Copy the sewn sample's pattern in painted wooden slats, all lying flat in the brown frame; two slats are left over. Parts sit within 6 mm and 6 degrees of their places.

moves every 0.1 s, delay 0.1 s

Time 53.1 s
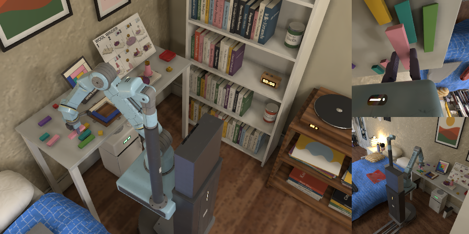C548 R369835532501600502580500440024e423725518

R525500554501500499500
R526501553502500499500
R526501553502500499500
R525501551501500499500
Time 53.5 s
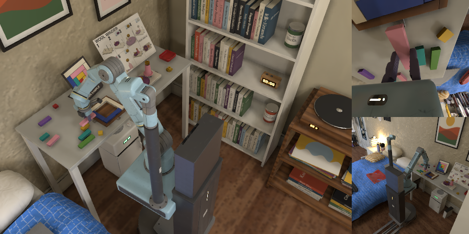C548 R380835555503600504580500440024e430725528

R524502548501500499500
R521503544501500499500
R517504537501500499500
R515505530501500499500
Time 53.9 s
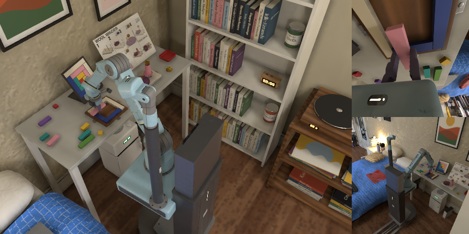C548 R390836575504600505580500440024e435728538

R510505520
R505506509
R500505502
hold
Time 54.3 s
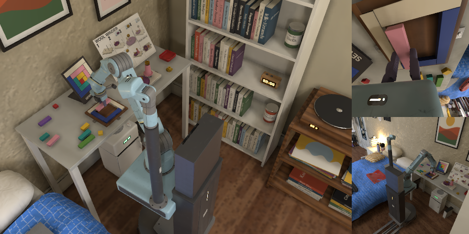C548 R395838584505600506580499440024e437730543

hold
hold
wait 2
R500504501500500501500
R499509501501499501500
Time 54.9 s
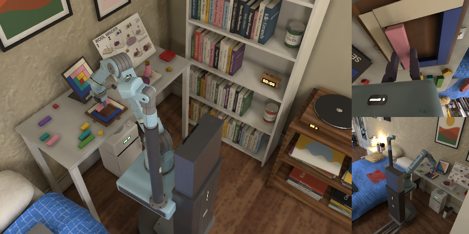C548 R395839584505600506580500440024e436731543

R498508500
R497504498500500501500
R499504498497500503500
R500507499494500504500
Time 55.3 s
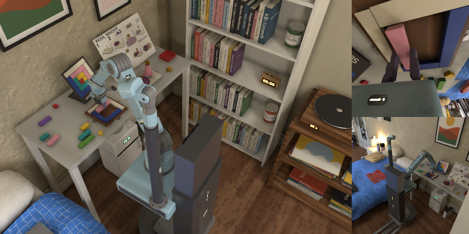C548 R394842584503600506580501440024e436732544

R500508501495500503500
R500507501
R500505500
hold
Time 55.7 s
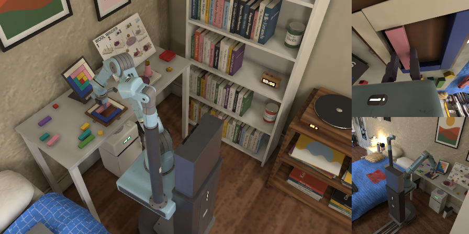C548 R394845584500600500580501440024e438734549

R500501500
hold
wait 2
R500500500500500500510
R500500500500500500505
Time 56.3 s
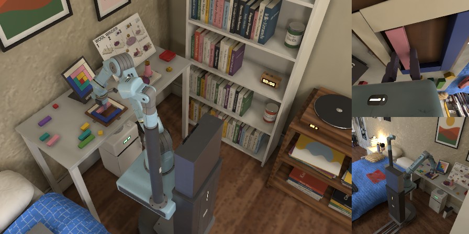C548 R394845584500600500580501440024e437735549

hold
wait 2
R501499499
R502499499504500505500
R501498500510500513500e516487496
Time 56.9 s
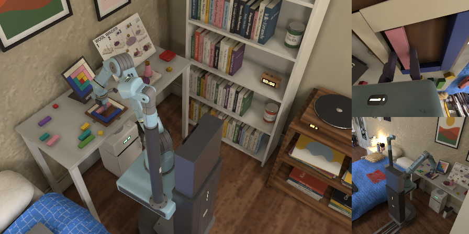C548 R394845584499600501580502440030e438733548

R501497500513501518500
R498497502509500513500e513492498
R494499503504500505500
R492501506
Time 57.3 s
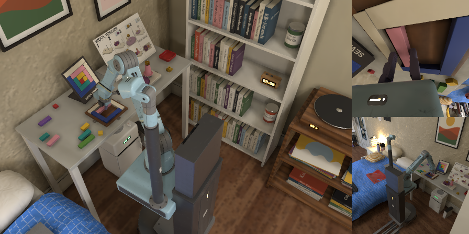C548 R394844584480597515578525442030e444730547

R493500505
R495500504
hold
hold
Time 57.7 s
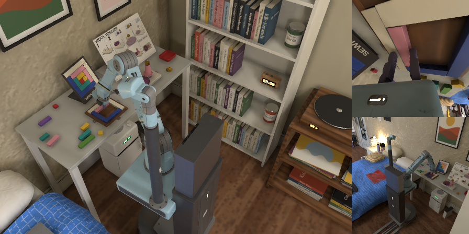C548 R391844587479596516577526442030e443731548

R501500499
R502500499
hold
hold
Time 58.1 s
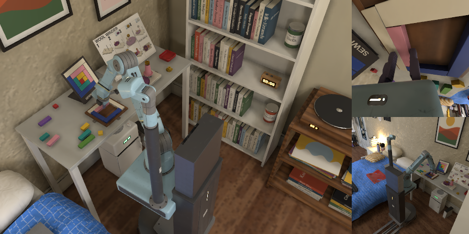C548 R391844586479596516577526442030e443731548

hold
R500494500
R499487498
R492480490499499499500
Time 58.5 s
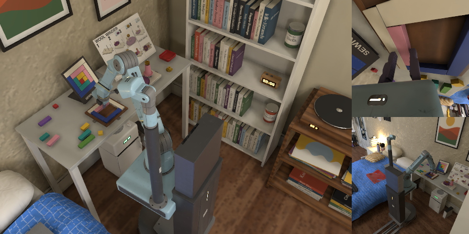C548 R392843586479597516577526442030e443730548

R483480481498498498500
R475485473498498497500
R471493468498498497500
R466498462498498496500
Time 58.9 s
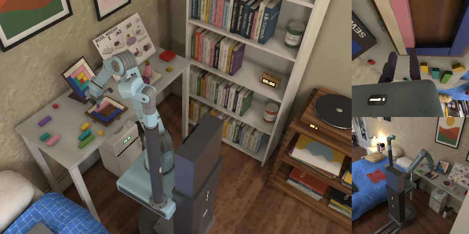C548 R384835577482597513579522443030e442727542

R462499458498497495500
R460499456497497495500
R459499455497497496500
R458500453497497496500
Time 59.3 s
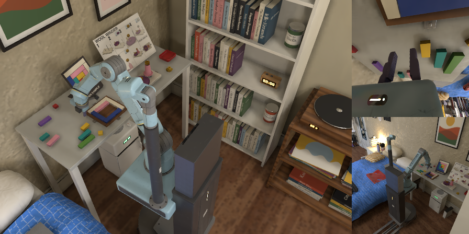C548 R367835560488599509583515446030e430728534

R457500452497497495500
R459501455497497495500
R462502458497497496500
R466502461497498496500
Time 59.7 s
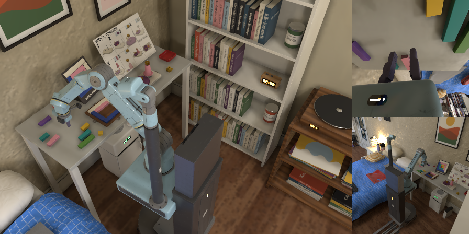C548 R349835540495600504586507449030e417734526

R469503466497498497500
R473508471498498498500
R479513477498498498500
R489512487
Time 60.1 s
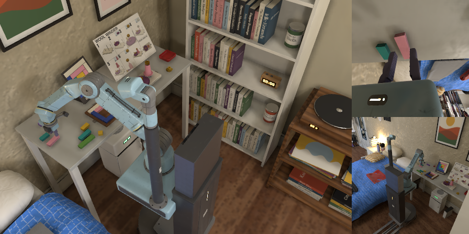C548 R336838526499600501588501452030e406741520

R496507496
R500503500
R500501500
hold
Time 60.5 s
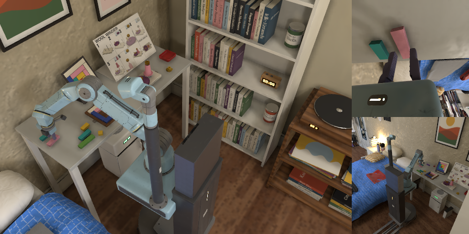C548 R334841523500600500588500452030e403745519

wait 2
R500505501501500499503
R500510501
R499513501
R500513501
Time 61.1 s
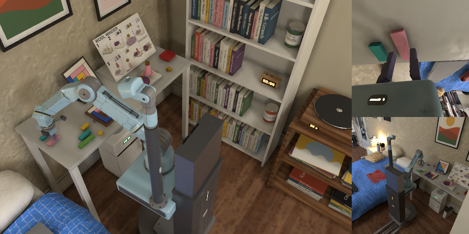C548 R334843524501600501588500452033e402746519

R499509500
R499506500
hold
hold
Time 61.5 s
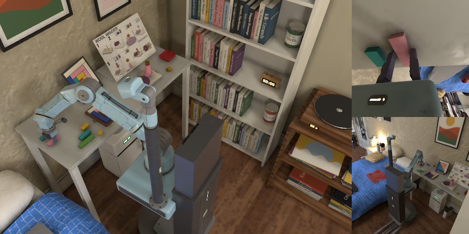C548 R334847524501600501588500452033e400749519

R500500500
hold
R500500500500501500468
hold
hold
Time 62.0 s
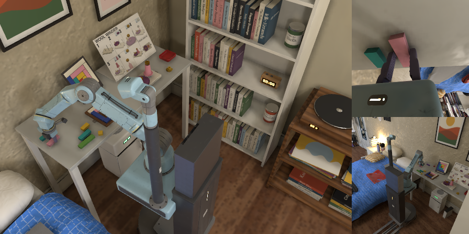C548 R334847524501600501588500452031e400749519

hold
hold
hold
R500499500
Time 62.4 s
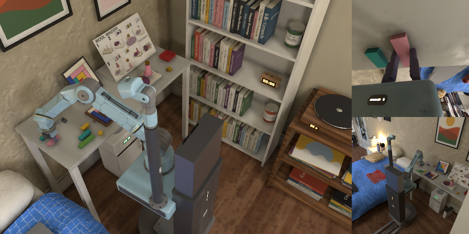C548 R334847524501600501587500452024e400749519

R500493500
R501485501
R508476507500506500500
R517472515500512500500
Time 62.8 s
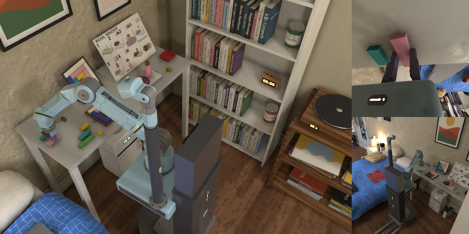C548 R334844524501600501587500452024e401747519

R525479522499518499500
R529492525499521499500
R534498530499525498500
R538498533500527498500
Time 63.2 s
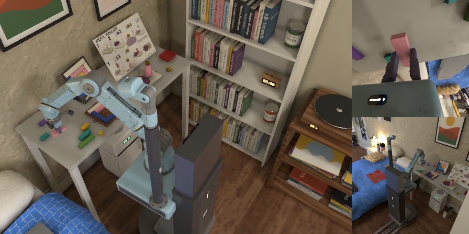C548 R344836532501600500573499432024e409738521

R541498536500530498500
R541499536500531498500
R544500539500532498500
R544500538500531498500
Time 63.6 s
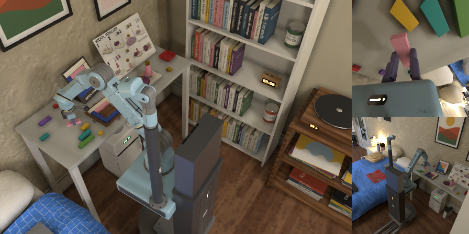C548 R361835547503600498536497407024e418732526

R544500538500532497500
R542501537500531497500
R541502537500530497500
R539502534501528497500
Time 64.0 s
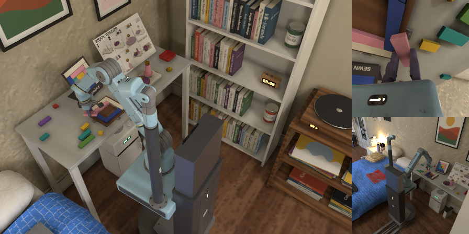C548 R380835564505600496489497401024e426729531

R535502530501525497500
R531502527501523498500
R526504524501519498500
R520505517501514498500
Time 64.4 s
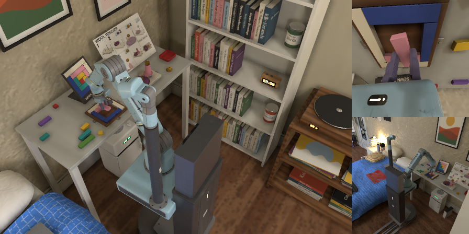C548 R396836577507600495451499413024e431729535

R512506510500508499500
R504505504500503500500
R500503500
hold
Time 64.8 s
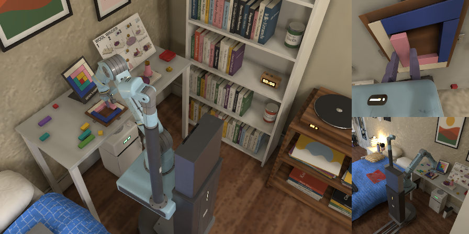C548 R402838582508600494440500420024e431730538

R500500500
hold
hold
hold
R500505500500499499500
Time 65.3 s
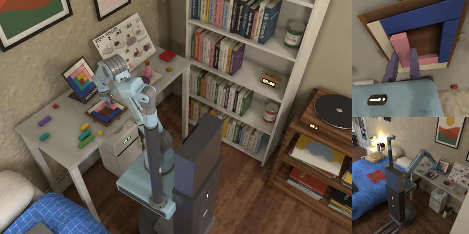C548 R402839582508600494440500420024e431730538

R500509501
R498507502
R497504502500500501500
R498505501503500504500
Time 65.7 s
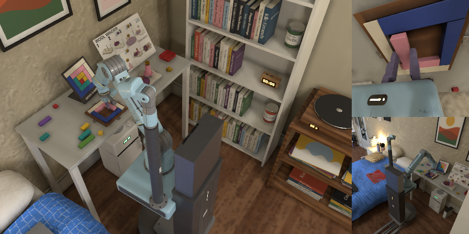C548 R401841583509599494441500420024e430732539

R500507501506500507500
R501506500505500506500
R501507499
R500505499
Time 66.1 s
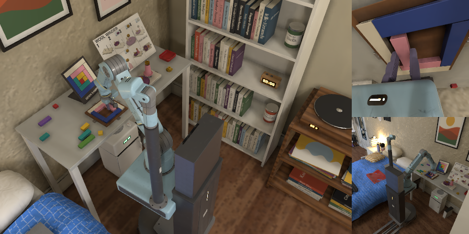C548 R401844583501600500441501420024e432731539

R500503500
R500501500
hold
hold
R500500500500500500510
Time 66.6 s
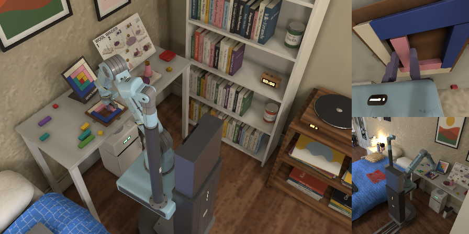C548 R401845583501600500441501420024e431732540

R500500500500500500505
hold
hold
hold
R499500499
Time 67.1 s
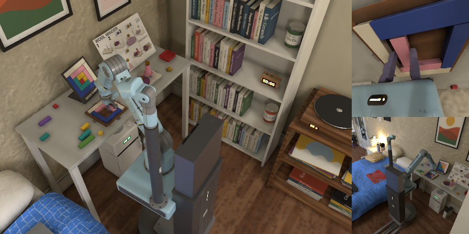C548 R401845583501600500441501420030e431732540

R499499498505500496500
R500498499515500489500e475499472
R500497500519500486500e470501467
R502498504512500492500
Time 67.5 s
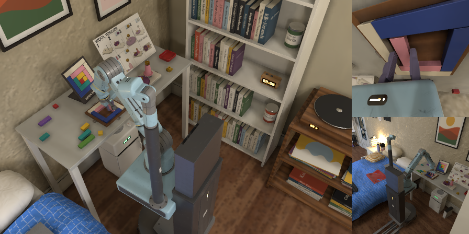C548 R401845582511598513442518421030e426731534

R505500507
R506500508501500499500
R504500506
R503500504
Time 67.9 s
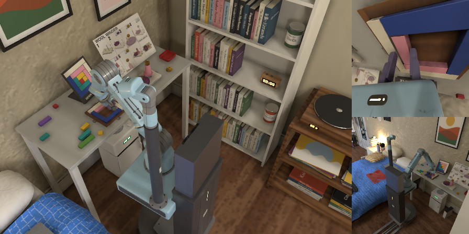C548 R403844585516597520443526422030e422732531

hold
R500500500
R499500499
hold
hold
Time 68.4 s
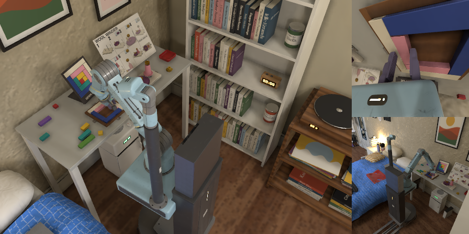C548 R403844585516597520443526422030e422732531

hold
R500494500
R498487498499498500500
R495480490498492499500
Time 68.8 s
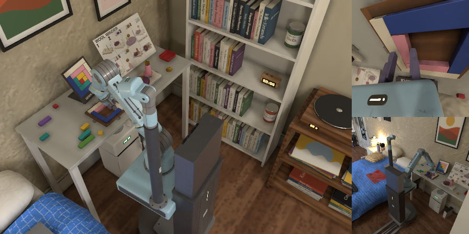C548 R403842585516597520444526422030e424730530

R491479481496485499500
R486485472494478498500
R484493468492472498500
R480498464491468498500
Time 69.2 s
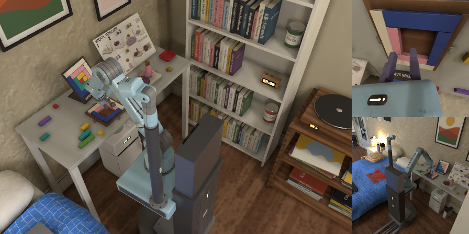C548 R398835576514598518466521408030e428726526

R479498459491465498500
R478499457492463499500
R477500456492462500500
R478501456492463501500
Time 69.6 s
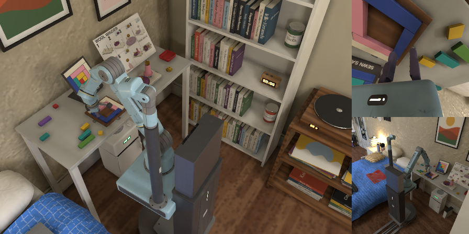C548 R388835556508599510526508404030e430723524

R479501458493464501500
R480502461494466502500
R482504464494469502500
R485509471495474502500
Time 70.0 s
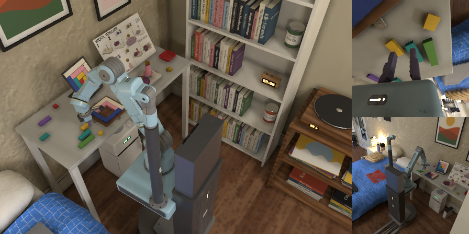C548 R380836541503600504566501425030e430723524

R489513478497481502500
R494512487499489501500
R498507496
R499503500
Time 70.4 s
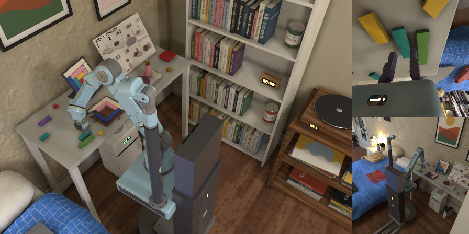C548 R376840533501600501582500443030e427725525

R500501501
hold
hold
hold
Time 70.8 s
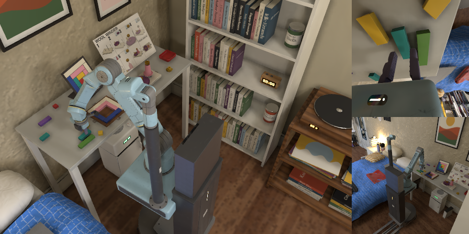C548 R376841533500600501582500443030e426726525

R500504500499501500503
R500509501
R500512501
R501512500
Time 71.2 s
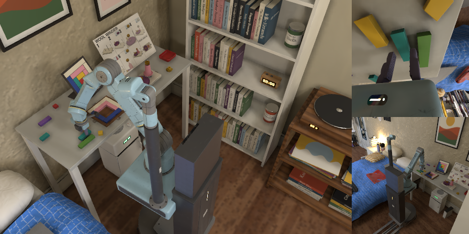C548 R376844533500600500582500442033e425728526

R500510500
R499506501
hold
hold
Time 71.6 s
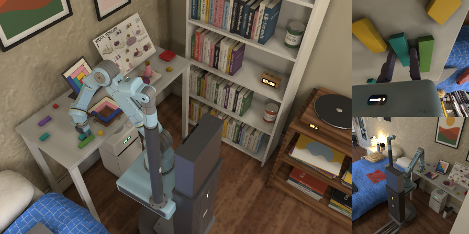C548 R376847533500600500582500442033e423729527

hold
R500500500500500500468
hold
hold
hold
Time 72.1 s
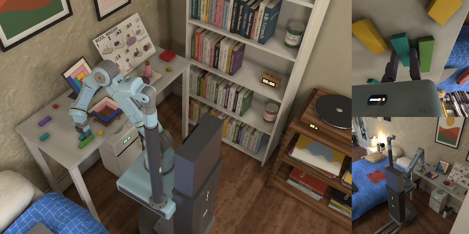C548 R376847533500600500582500442025e423729527

hold
hold
R500496500
R500489500
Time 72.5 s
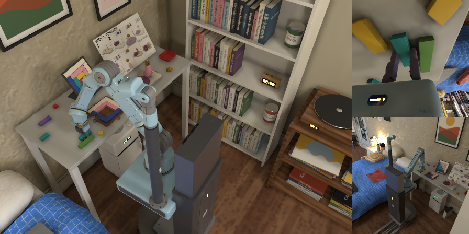C548 R376847533500600500582500442024e423729527

R504480506
R510472516499501501500
R518474528
R524486537498501502500
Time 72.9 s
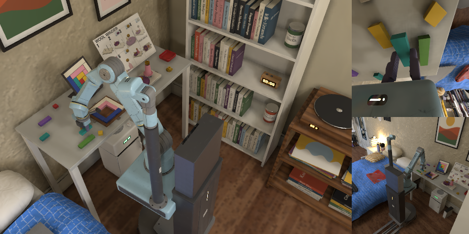C548 R379837538499600499581500442024e429725527

R526496542497501502500
R529499547497501502500
R530501547498501502500
R528502544498501502500
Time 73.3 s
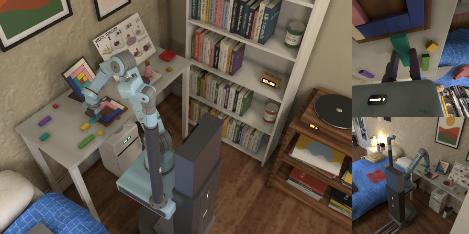C548 R391835557496600496581500441024e442723536

R525503540498501502500
R521506534498500501500
R514507522
R506507510500500500500
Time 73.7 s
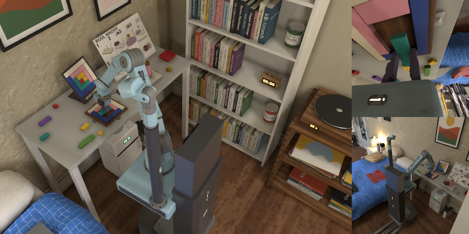C548 R401837572494600493580500440024e451726546

R501504501
R500502500
hold
hold
hold
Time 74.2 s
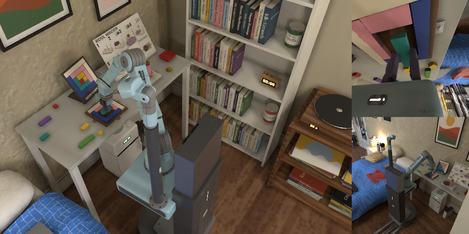C548 R402838574494600493580500440024e452727548

hold
R500501501504500497500
R501501503508500494500
R502501503510499493500
R503502503510499493500
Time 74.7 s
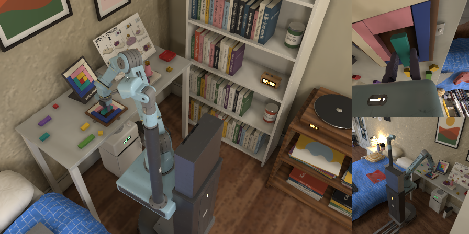C548 R402839574500600500580500440024e448727546

R501505502506499495500
R499507500502500498500
R500506499
R499504497
